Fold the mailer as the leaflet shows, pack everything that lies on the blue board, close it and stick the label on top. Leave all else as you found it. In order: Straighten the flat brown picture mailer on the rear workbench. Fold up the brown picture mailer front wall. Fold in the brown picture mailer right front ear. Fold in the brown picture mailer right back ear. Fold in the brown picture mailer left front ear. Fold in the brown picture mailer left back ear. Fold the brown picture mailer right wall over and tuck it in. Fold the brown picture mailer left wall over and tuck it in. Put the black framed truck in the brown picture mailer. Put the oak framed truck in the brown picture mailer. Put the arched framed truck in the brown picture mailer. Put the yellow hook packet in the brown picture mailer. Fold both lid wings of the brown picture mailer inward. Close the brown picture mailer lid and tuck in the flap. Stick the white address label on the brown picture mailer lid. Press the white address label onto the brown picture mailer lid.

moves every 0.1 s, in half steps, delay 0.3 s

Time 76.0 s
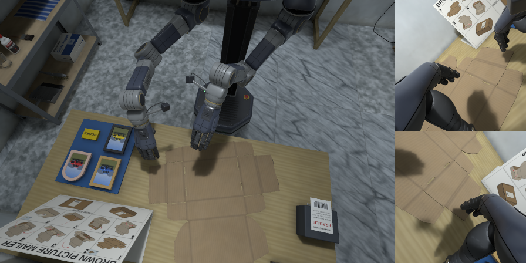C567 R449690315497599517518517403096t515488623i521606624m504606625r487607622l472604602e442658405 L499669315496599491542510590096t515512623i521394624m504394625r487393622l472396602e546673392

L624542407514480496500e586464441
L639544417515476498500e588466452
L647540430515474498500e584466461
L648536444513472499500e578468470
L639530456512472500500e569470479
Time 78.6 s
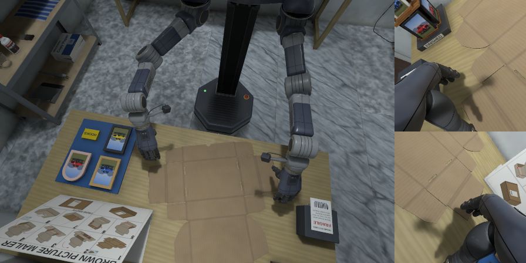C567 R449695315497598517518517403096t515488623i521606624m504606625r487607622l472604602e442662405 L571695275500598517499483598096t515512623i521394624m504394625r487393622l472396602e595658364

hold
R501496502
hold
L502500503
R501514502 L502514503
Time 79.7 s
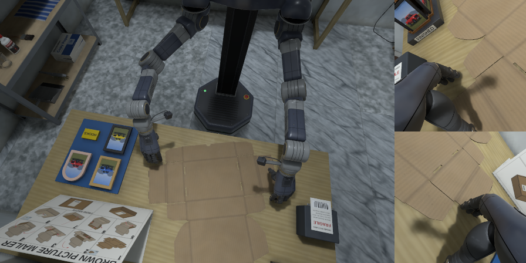C567 R449709315497598517518517403096t515488623i521606624m504606625r487607622l472604602e443673407 L572709275500598518498482598096t515512623i521394624m504394625r487393622l472396602e595670366

L502504503503500501500
L501504502
hold
hold
R526506505 L493504516
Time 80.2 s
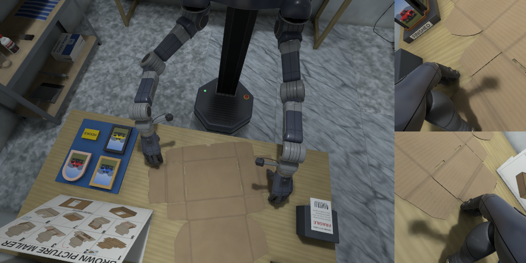C567 R449711315497599516518516403096t515488623i521606624m504606625r487607622l472604602e443674407 L572711275500599517499483599096t515512623i521394624m504393625r487393622l472396602e595671366

R546506507 L486506527
R537504508 L484504531
R519504508m502500501 L485504530
R512504516504502500500 L489504528503502501500m501503501
R515506528e489508513 L497504525503504501500m501504501
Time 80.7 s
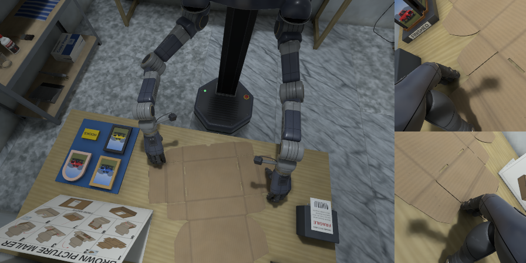C567 R454711316497599515518516403096t515488623i521606624m503606625r487607622l472604602e443676408 L570711278500599516498484599096t515512623i521394624m503391625r487393622l472396602e596676367

R516506539504504500500m502498501 L502504522503506501500m501504502
R515506545504506500500 L504504523504506500500m501505502
R515506549504506500500m502495501 L505504525504506500500
R519506554504506500500 L505506527504508500500m500506501
R519506559504508500500m501494502 L505506527503508501500m500506501
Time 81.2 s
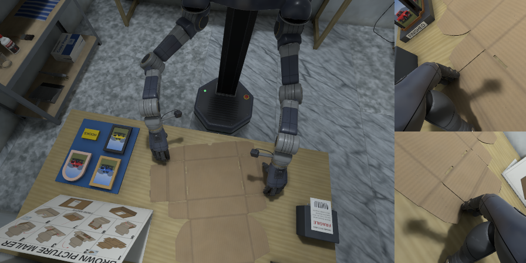C567 R458711320497599515516516402096t515488623i521606624m504610625r487607622l472604602e441678411 L568711283500599516501484599096t515512623i521394624m504391625r487393622l472396602e598681369

R520504560504508500500m501494502 L506506529503508501500
R521504562506508499500i501499500e489516532 L507504531504510500500m501506501
R522506564506508499500m501494501e489514532 L507504531504510500500
R523506566504508500500m501494501 L507504531504510500500
R524506567504508500500 L505504532504510500500
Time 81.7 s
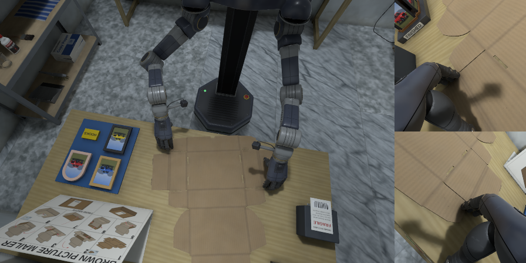C567 R462711334498599515508515401096t515488623i521606624m504608625r487607622l472604602e437685421 L569711289501599515507485599096t515512623i521394624m504393625r487393622l472396602e602687372

R525504564506508499500 L504504530503510501500
R525504564506510499500i500501500m500495501 L504504530503510501500e515512510
R524506563504510500500i499501500m500495501 L504504530504510500500
R523506561504508500500 L504504530504510500500
R522512557506506499500 L503504528504508500500
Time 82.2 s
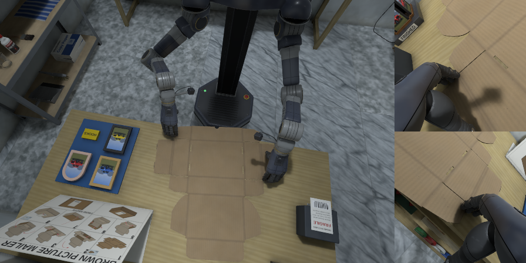C567 R468711352500599515499515401096t515488623i522605624m505606626r487607622l472604602e435692432 L571711297503599515517484597096t515512623i521394624m504395625r487393622l472396602e606692376

R520518553506506499500i500499500e504516526 L502504527504508500500m500503501
R519516547504506500500 L501506525503508501500
R520512544507506500500i500493502m502498500 L502506522503508501500
R516506539504504500500i500495502 L501504521504506500500m501503500
R513496530503504501500i500498501m501501499 L501500518504506500500
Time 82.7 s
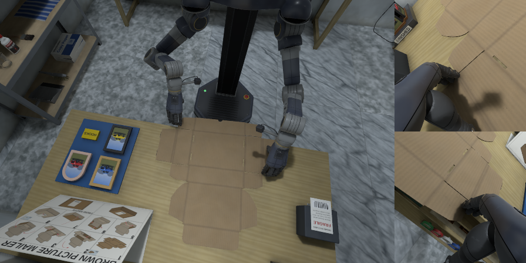C567 R473712365501599515492515401096t515488623i521611622m503604626r487607622l472604602e436697439 L572711303504599516524484596096t515512623i521394624m504395625r487393622l472396602e609695378

R508472514i500498501m500502500 L501476509
R502444499502500499500m500503499e472452465 L499450498m502502501
R500432500i500501500m500503500e456424466 L500432500m500499500
R500434507e458420476 L501434509m500497500
R503458510m500502500e476450487 L502458508
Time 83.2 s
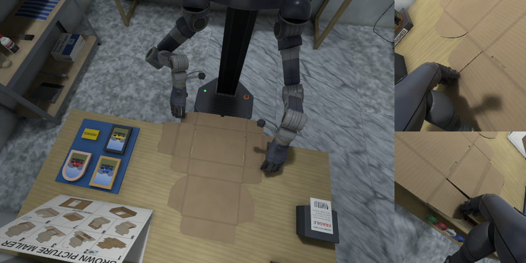C567 R477709373502599517488517402096t515488623i521604625m504603626r487607622l472604602e435695439 L572707306505599516529483594096t515512623i521394624m504397625r487393622l472396602e609694378

R503486505e492482495 L502484503
L501498502
hold
hold
hold
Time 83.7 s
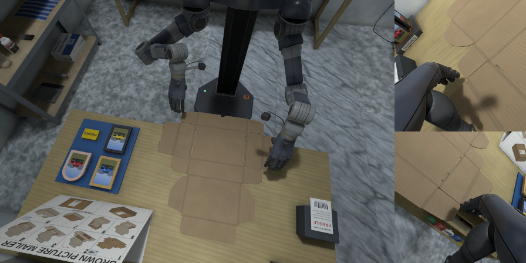C567 R477698374502598517488517402096t515488623i521606624m504606625r487607622l472604602e429684436 L572696307505598517529482594096t515512623i521394624m504394626r487393622l472396602e609689375

L501500502
R500498504
hold
hold
hold
R493488465e488462484 L504508472500494500500
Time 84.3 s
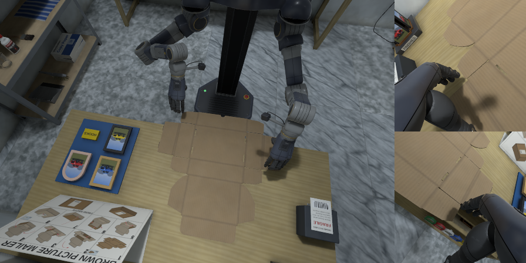C567 R477698374502598517488518402096t515488623i521606624m504607625r487607622l472604602e429684436 L572697307505598517529482594096t515512623i521394624m504394626r487393622l472396602e609689375

R484480426500498500500e489444462 L507516449500490500500
R477488404e503460451 L505512462
R476500398500498500500e514478450 L503504486
R474504399498498501500e519482449
R474506399497498502500
R475508396498498501500
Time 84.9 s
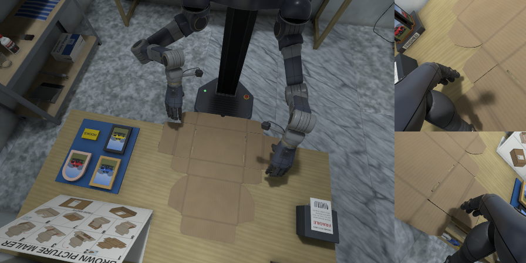C567 R473696357502598518489518402096t515488623i521605624m504607625r487607622l472604602e429675426 L573699299504598518525482595096t515512623i521394624m504394626r487393622l472396602e608686373

R477508395498498501500
R475506396497498499500
R476504405497498499500
R487504443498498501500
hold
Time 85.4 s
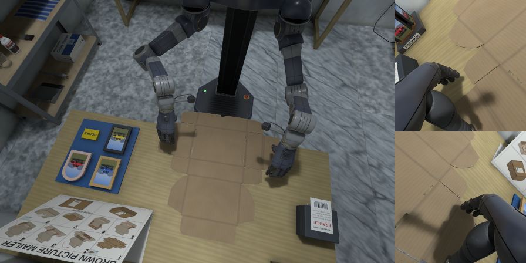C567 R467698331502598519491519402096t515488623i521605624m504607625r487607622l472604602e435671414 L573699299504598517524482595096t515512623i521394624m504394626r487393622l472396602e608686373

R498498501
hold
R497506502 L504504502
R486534504 L515532498
R475558505 L524560497
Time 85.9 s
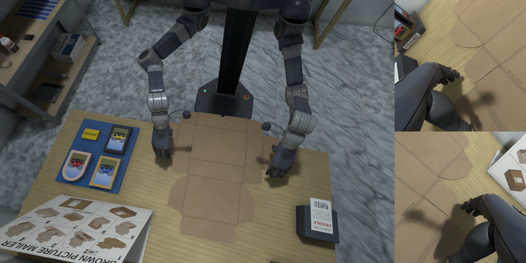C567 R463699318501598518493518402096t515488623i521605624m504607625r487607622l472604602e441667406 L573699299504598517525482595096t515512623i521394624m504394626r487393622l472396602e608686373

R481558504 L519560500
R493542504 L508542502
R499520505 L504520502
hold
R501506502m499499500
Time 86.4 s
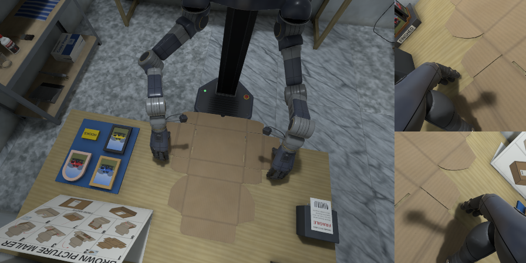C567 R459710318502598518493518402096t515488623i521605624m504607625r487607622l472604602e441674409 L576710299504598517525482595096t515512623i521394624m504394626r487393622l472396602e610693377

L501506502502498499500m499500500
hold
hold
R504504526m499500501 L505504525
R507504547e480512528 L508504544m498499501
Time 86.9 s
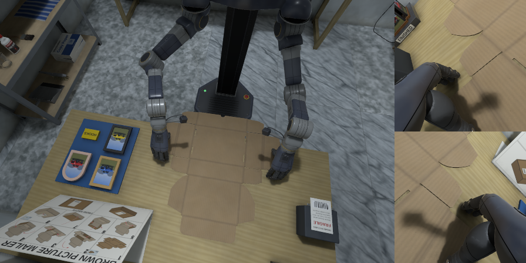C567 R459711318501599516493516402096t515488623i521605624m504606625r487607622l472604602e441675409 L577711299504599516524484596096t515512623i521394624m505394625r487393622l472396602e610693377

R508504551503504501500m499497502e479510531 L508504540504502500500
R507504543504506500500m500494502 L503504521504506500500m499504501
R506504534504506500500m500494502 L501504509504506500500m500506501
R505500527503506498500 L499500505504506500500m501506501
R502476515m500493501 L498476501m502506502
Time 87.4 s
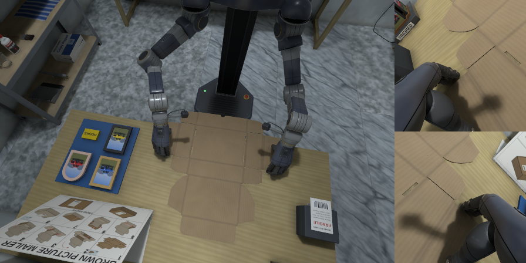C567 R460711325501599515492516402096t515488623i521606624m503610625r487607622l472604602e437677415 L578711305504599515525484596096t515512623i521394624m503389625r487393622l472396602e611697381

R499448503m501494501 L498448497m502505502
R501430502m501499500 L501430502m501501500
R503432510m500502499 L503432510500500500500m500498499e504462476
R503458510m500503499 L501456509
hold
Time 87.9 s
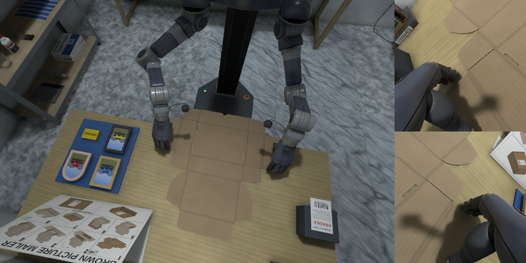C567 R461705330502599517488517402096t515488623i521606624m503603626r487607622l472604602e435676416 L577706305505598517528483594096t515512623i521394624m504396626r487393622l472396602e611694378

hold
hold
R537500522488492503500t500504501i500496501m500496500r500496500l500497502e492516519 L474504507497514502500t500496501i500504501m500504500r500504500l500503502
R573502545475484505500t500512501i500489501m500488500r500488500l500491505e488534535 L444508512495528503500t500495501i500505501m500505500r500505500
R586504554471482506500i500486501m500488500r500488500 L430510516495534503500t500495501i500505501m500505500r500505500l500503502
